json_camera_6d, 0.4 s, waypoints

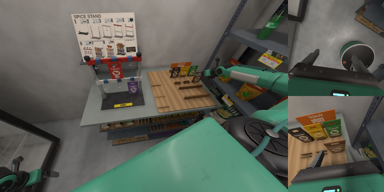R 506 -185 835, -11 -7 99, 99 -11 10, 83. L -521 441 496, 0 66 75, 90 -32 29, 110. Base. Head -26 49. Camera 1487, 0 -66 -75
{"right": {"position": [0.506, -0.185, 0.835], "rotation": [-0.101, -0.992, -0.078, 0.989, -0.108, 0.102], "gripper": 0.083}, "left": {"position": [-0.521, 0.441, 0.496], "rotation": [-0.433, -0.677, 0.595, 0.901, -0.325, 0.287], "gripper": 0.110}, "base": [0.000, 0.000, 0.000], "head": [-0.447, 0.850]}

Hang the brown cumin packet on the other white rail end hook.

{"right": {"position": [0.502, -0.186, 0.879], "rotation": [-0.107, -0.991, -0.085, 0.989, -0.115, 0.095], "gripper": 0.083}, "left": {"position": [-0.521, 0.441, 0.496], "rotation": [-0.433, -0.677, 0.595, 0.901, -0.325, 0.287], "gripper": 0.110}, "base": [0.000, 0.000, 0.000], "head": [-0.445, 0.852]}
